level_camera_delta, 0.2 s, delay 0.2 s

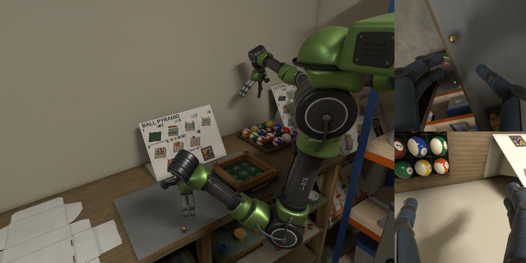R 276 452 1400, -35 94 -1, -77 -30 -56, 126, tips 0 -75 146, 12 74 147, -12 74 147. L -80 633 708, 0 100 0, -11 0 99, 47, tips 0 33 145, 12 -32 146, -12 -32 146. Base. Camera 741, -3 43 90, 100 8 0

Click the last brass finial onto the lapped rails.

R500500500m500500500 L475543480500498500501t500500500i500499500m500499500 B500500500
